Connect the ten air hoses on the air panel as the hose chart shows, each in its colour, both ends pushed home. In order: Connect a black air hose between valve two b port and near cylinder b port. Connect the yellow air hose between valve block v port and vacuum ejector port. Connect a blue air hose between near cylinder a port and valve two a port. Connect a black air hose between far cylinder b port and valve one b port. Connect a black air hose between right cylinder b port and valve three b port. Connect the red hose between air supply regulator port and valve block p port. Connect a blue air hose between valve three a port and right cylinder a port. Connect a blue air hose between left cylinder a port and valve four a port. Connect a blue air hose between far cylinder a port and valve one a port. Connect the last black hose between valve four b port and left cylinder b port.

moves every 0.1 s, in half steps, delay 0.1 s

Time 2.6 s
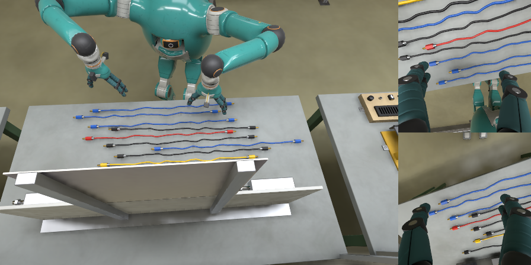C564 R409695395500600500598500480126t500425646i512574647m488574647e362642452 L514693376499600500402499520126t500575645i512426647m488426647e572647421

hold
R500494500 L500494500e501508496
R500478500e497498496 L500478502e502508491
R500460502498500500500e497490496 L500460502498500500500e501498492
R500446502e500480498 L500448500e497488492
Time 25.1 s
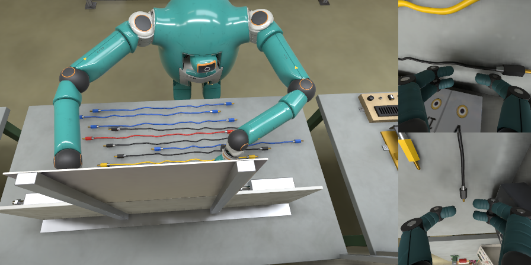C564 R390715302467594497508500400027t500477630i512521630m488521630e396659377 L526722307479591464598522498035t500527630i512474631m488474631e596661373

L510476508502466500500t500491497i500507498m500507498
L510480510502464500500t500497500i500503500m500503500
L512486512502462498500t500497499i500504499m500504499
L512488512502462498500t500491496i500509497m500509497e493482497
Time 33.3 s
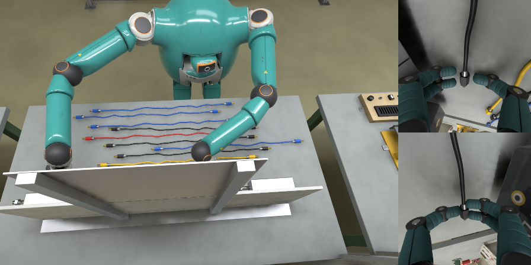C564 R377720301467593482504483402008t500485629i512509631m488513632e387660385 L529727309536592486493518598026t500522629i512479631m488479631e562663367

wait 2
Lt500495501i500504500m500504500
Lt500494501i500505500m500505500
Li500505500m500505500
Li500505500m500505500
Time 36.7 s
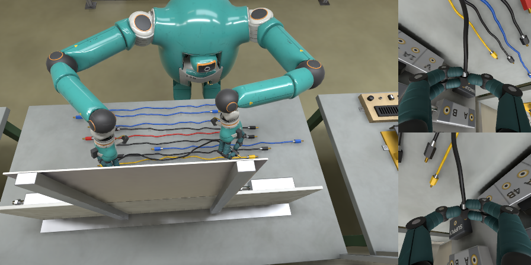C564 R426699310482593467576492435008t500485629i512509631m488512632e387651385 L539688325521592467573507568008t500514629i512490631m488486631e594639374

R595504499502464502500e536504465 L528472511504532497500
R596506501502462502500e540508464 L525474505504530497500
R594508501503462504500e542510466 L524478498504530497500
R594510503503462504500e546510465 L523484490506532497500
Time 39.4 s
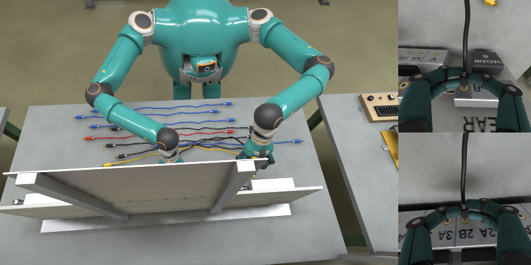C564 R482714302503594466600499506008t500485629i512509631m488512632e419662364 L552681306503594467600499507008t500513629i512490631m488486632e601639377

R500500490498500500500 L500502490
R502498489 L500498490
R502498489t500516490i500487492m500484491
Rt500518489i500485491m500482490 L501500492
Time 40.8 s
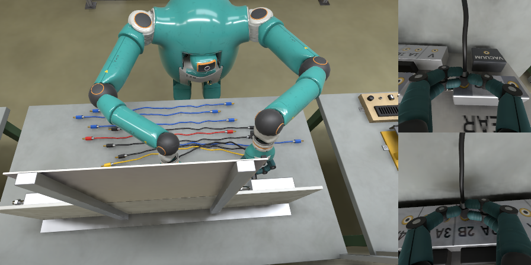C564 R482714298502594466600500506007t500485630i512508632m488512632e422663363 L552681302503594467600499507008t500513629i512490631m488486631e598640376

hold
hold
R502502477
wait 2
R501502486 L502498475
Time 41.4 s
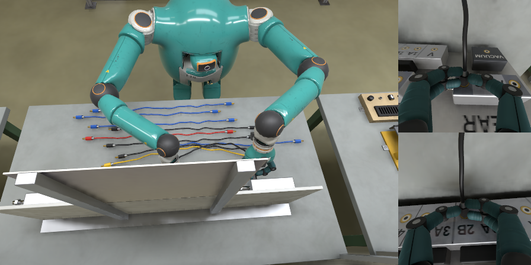C564 R483714297502594466600500506008t500485630i512508632m488512632e423663363 L552681301503594467600499507008t500514629i512490631m488486631e597640375

R501502494
R501502496 L503496475
R501502496 L503496475
hold
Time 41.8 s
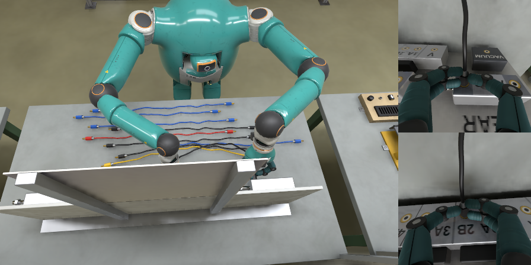C564 R483714297503594465600500506007t500485630i512508632m488512632e422663363 L552681301503595468600499507008t500514629i512490631m488486631e597640375

hold
R500502500e498492500 L502496489
R501502504e494492501 L500496502
L501496504
R499502504
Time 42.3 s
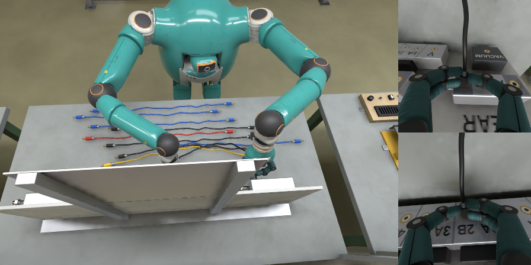C564 R483714297503594465600499506007t500485630i512508632m488512632e421661363 L552681301503594467600499507008t500513629i512490631m488486632e598640376

Lt500483489m500518490
hold
Lt500482488i500516490m500519489
hold
Rt500520486i500483488
Rt500515490i500489492m500487491 Lt500487491i500511492m500514491
Rt500503497i500501496m500498496 Lt500498497i500500497m500503496
Rt500495500i500510498m500507498 Lt500506501i500492499m500495498
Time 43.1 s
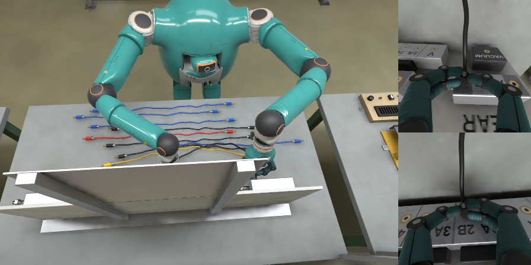C564 R482714297503594465600499506008t500485630i512509632m488512632e421662363 L552681301503594467600499507008t500513629i512489631m488486632e598640376

Rt500493501i500511499m500508499 Lt500508501i500491499m500494498
Rt500493501i500510501m500508500 Li500491500m500493500
Rt500497500i500504501m500504501 Lt500503500i500496500m500497500
Rm500501500 L500502500m500499501
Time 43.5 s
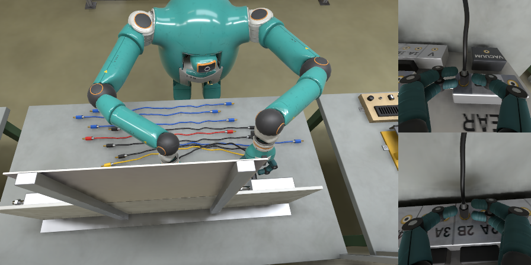C564 R483714298503594465600499506023t500479630i512519630m488519630e421662363 L552681302503594467600499507023t500521630i512480630m488481630e598639376

R500500500
hold
hold
R501492504t500498500i500502500m500502500 L500492502t500502500i500499501m500498500
R499478508 L499480506
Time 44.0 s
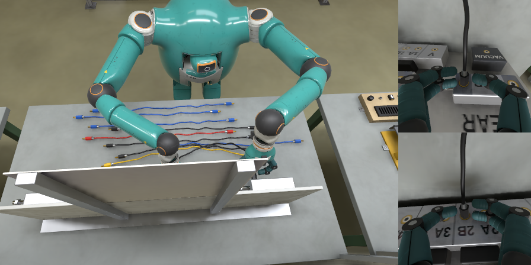C564 R482714298503594465600500506024t500479630i512520631m488520630e421662363 L552681302503594467600499507024t500521629i512480630m488480631e599640376

R497458515t500499500 L499462514i500499500
R493446526500504500500 L498450523500498500500i500499500
R477450539500518500500 L502452542500486500500e515466517
R460464550502530500500 L505462560500474500500
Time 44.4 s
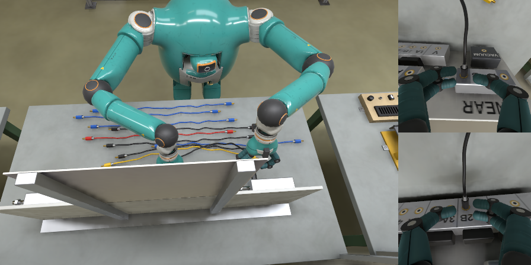C564 R481705302502593464600500503027t500477630i512521631m488522631e419658364 L552672306503594467600500509027t500523629i512479631m488478631e599636377

R450478550502536500500 L508482566500468500500
R445490545502538500500 L512502563500466500500
R441498535502538500500 L518520556500464500500
R438500528502538500500 L524530551502464500500
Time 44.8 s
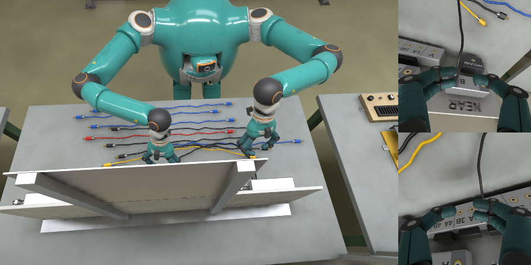C564 R470700312493594466597499476027t500478630i512521631m488522631e410655368 L554670320511594467595500533027t500523629i512479631m488478631e605632381

R433504523502538502500 L529540546502464500500
R430508517502538502500e466492523 L530544541500464500500
R431510513500538500500e468492522 L532550539500464500500
R428512509500538500500 L532552539500464500500
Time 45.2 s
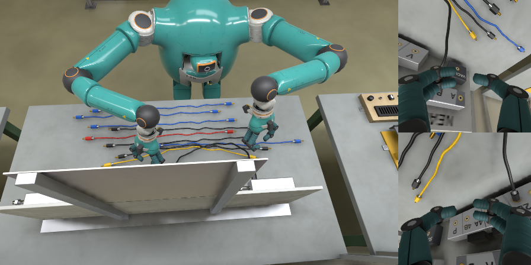C564 R455701317483594470586499450027t500478630i512521631m488522631e402654372 L561679329520594471582500557027t500523629i512479631m488478631e611634385

R426514508502538500500 L531556535502464500500
R426512508502538500500 L526552530500464502500
R426514508500538500500 L520554523500464500500
R426512508500538500500 L515556516500464500500e499516496
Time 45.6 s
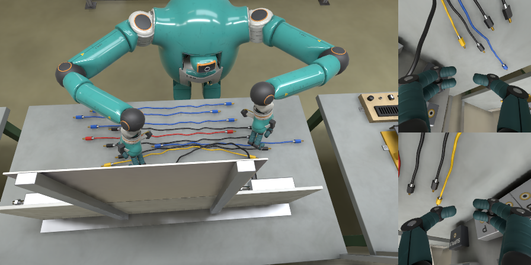C564 R438704319475594476568500427027t500478630i512521631m488522631e395654378 L567690337526594478563501577027t500523629i512479631m488478631e615638387

R426514508500538500500 L507556507502464500500
R432518506500538500500 L500554498500464500500
R436524508502538500500 L492556491500466500500
R445526508502536500500 L489554484500468500500
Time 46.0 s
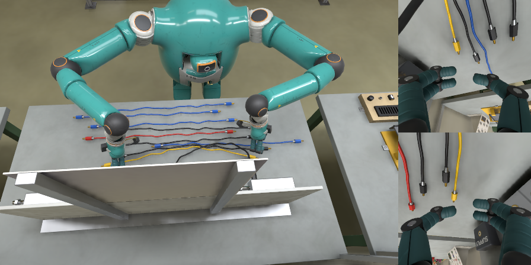C564 R423708321470594485544500410027t500478630i512521631m488522631e389654383 L568703338532594486540500592027t500523629i512479631m488478631e614643385

R459528508500530500500 L486546480500472500500
R471528507500524500500 L487536482500476500500
R483522505500518500500 L490524488498484500500
R492514503500510500500 L492514491498492500500
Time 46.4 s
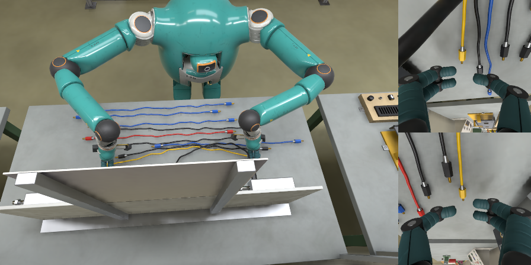C564 R414714323467594492524500403027t500478630i512521631m488522631e387656386 L566712334534594493521500598027t500523629i512479631m488478631e608650380

R498506502500504500500
L498502498
hold
hold
R500500500
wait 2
R500508500 L500508500
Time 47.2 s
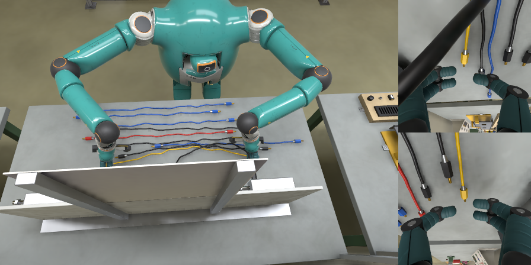C564 R414715323467594493521500402027t500478630i512521631m488522631e386657386 L565713333534594493519501598027t500523629i512479631m488478631e606651378

R500518500500498500500 L498518500500502500500
R500532500500494500500 L494534503500504500500
R500544502500492500500e498510502 L492544503500506500500
R500548502e500512500 L496548501500506500500
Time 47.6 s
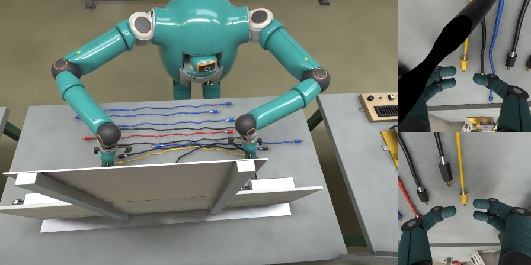C564 R414720323467594492524500403027t500478630i512521631m488522631e386659386 L564719334534594492521500598027t500523629i512479631m488478631e606653378

R500542500498498500500 L498546500
R500534500 L498534500500502500500
R500520500 L498520500
R500508500
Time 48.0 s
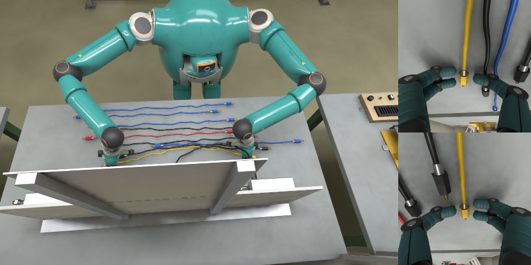C564 R414728323467594491525499403027t500478630i512521630m488522631e386661386 L563727334534594492523500597027t500523629i512479631m488478631e605658378

hold
hold
Rt500506500i500496501m500495500 Lt500495500i500504501m500505500
hold
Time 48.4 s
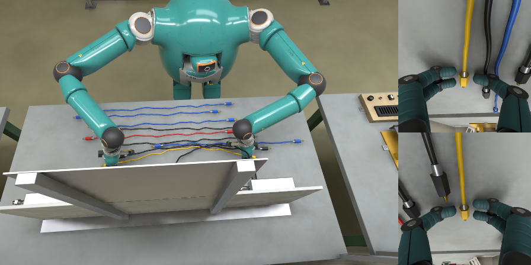C564 R414729323467594490525499403026t500478630i512521630m488522631e386662386 L563727334534594491523501597027t500523629i512479630m488478631e605658378

Ri500496501m500495500 Lt500495500i500504501m500505500
Rt500503500i500496501m500495500 Lt500497500i500504501m500505500
Rt500502500i500496501m500495500 Lt500498500i500504501m500505500
Rt500503500i500496501m500495500 Lt500497500i500504501m500505500
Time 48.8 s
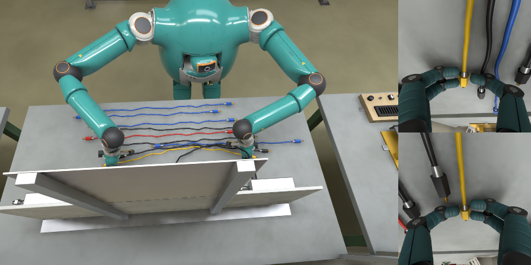C564 R414729323468594491525499403014t500484630i512516629m488515631e386662386 L563727334534594491523501597015t500517629i512484630m488485631e605659378

Rt500498500i500496501m500500499 Lt500497500i500504501m500505500
Ri500496501m500501499 Lt500501500i500504501m500501499
Ri500496501 Li500504501m500500499
Ri500496501 Lt500496498i500501500m500504498
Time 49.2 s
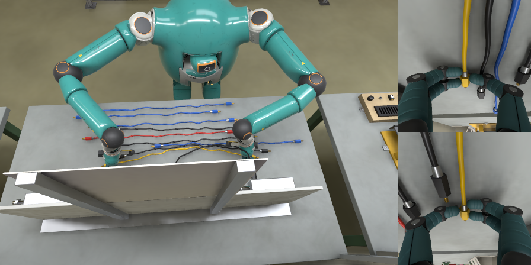C564 R414729323467594491525499403013t500483630i512511629m488514630e386662386 L563727334534594491523501597011t500517630i512489630m488487631e605659378

Ri500496501 Lt500488494i500506497m500510495
Rt500508496i500497499m500495498 Lt500482489i500511493m500515492
Rt500516491i500493495m500489495 Lt500481487i500513492m500518490
Rt500521487i500487492m500485492 Lt500481487
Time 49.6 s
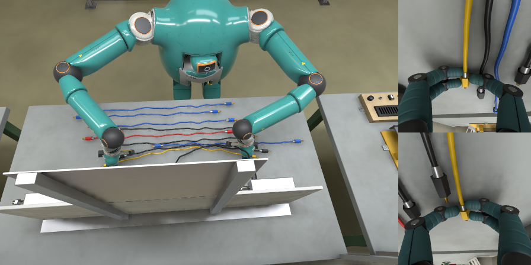C564 R414729323467594491525499403010t500484629i512508629m488514630e386662386 L563727334534594491523501597009t500515629i512490629m488487631e605659378

Rm500485492 Li500513493
Rm500484491 Lt500481487
Ri500486492m500483491
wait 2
R500496500 L500494500
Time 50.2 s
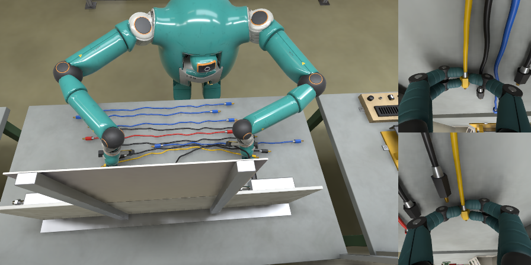C564 R414729323467594491525499403008t500486629i512508630m488514631e386662386 L563727334534594491523501597008t500514630i512491629m488488631e605659378

R502484502502498500500 L498482500500502500500
R509464502500494500500t500518488m500484491 L498462500500510500500t500482488e505472503
R519452505500488500500t500515491i500489494m500486493 L496450503500516500500t500485490i500510495m500515492e509464504
R534450508500480502500t500514491m500487493 L497450507502522502500t500485491
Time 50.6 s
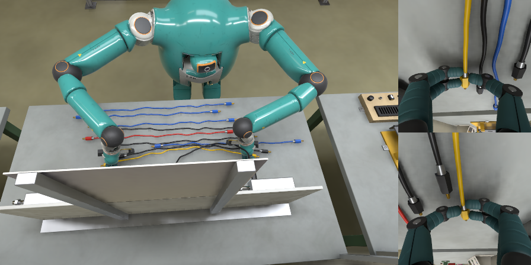C564 R415725324468594490527499404008t500486629i512508630m488514631e386660386 L563723334534594490527500596008t500514630i512490630m488488631e606656378

R547452512500470502500 L499454508502528502500
R553452511500466500500 L501454506500532502500
R555460512502464500500 L501460508502534500500
R556462514502464500500 L501458506502536500500
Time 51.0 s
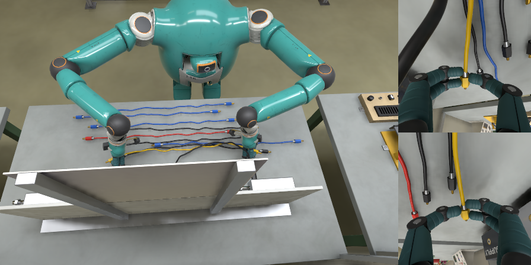C564 R424714326470594484546499411008t500486630i512509631m488514631e386656386 L563713335530594485545500589008t500514630i512490630m488488632e609649380

R555460512500464500500 L501458508502536502500
R555460512500464500500 L504458509502536502500
R556460514500466500500e512480490 L504454509502536500500
R554460514500470500500 L504450509502536500500
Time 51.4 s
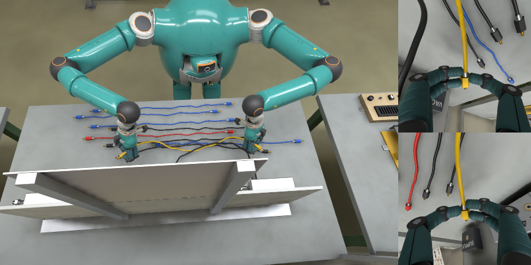C564 R436705328475594476569500427008t500486630i512509631m488514631e388654384 L563703337524595478568499573008t500514630i512490630m488488632e614645384

R552460515502474500500 L504446511502536502500
R550464517502478500500 L505442513502536502500
R552462519500482500500 L506434513502536502500
R561460519500484500500 L509436504502534502500
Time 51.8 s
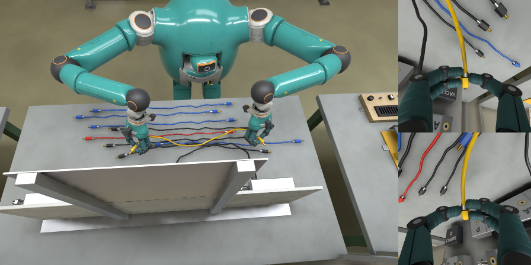C564 R448697331481594472582500443008t500486630i512509631m488514631e392650380 L564692339517595474585499552008t500514630i512490630m488488632e619639390

R575458519500484498500e541466470 L509444494502534502500
R586456515502484500500e555446465 L511460484500528500500
R592454511502484500500e566448463 L512474477500522500500e504488509
R593456509500486500500e571452466 L509484474502518500500
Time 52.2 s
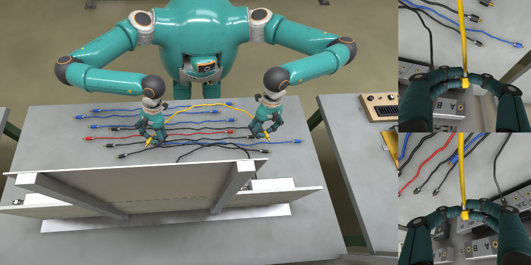C564 R464687335484594470589500454008t500486630i512509631m488514631e402643374 L565680339510595471596499530008t500514630i512490630m488488632e622635394

R595456509500484498500e574452472 L509488470500516500500
R595458509500484498500e575458476 L509498470500516500500
R597460506500484500500e580454481 L508500468500514502500
R597476498500482500500e582466483 L508508466500514502500
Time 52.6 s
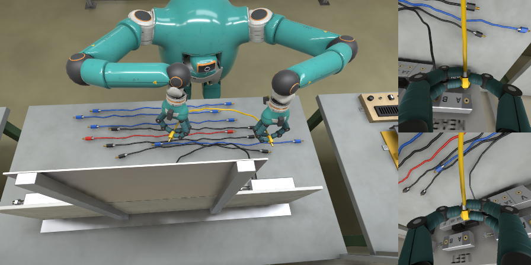C564 R484678337488594468593500464008t500486629i512509631m488514631e418633367 L567677332506596471599499517008t500514630i512490630m488488632e622634394

R597492486500480498500e582486483 L508516466500514500500
R588520471500478498500 L508532466500512500500
R576548459500480500500t500515490i500488492m500486492 L506548468500508500500
R560570452500482500500t500517489i500486491m500485492 L503558475500506500500
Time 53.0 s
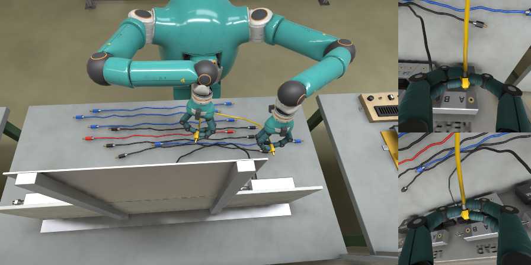C564 R505676334493594467598500478008t500486629i512509631m488514631e435629363 L569680325502596471600500506008t500514630i512490630m488488632e621636393

R549576448500482498500t500519487i500485490m500483491 L500558480
R543580447500482498500t500519486i500484489m500482490 L499560484
R543580447498484498500t500520486 L499560482
R539580448498486498500 L502562479500502500500
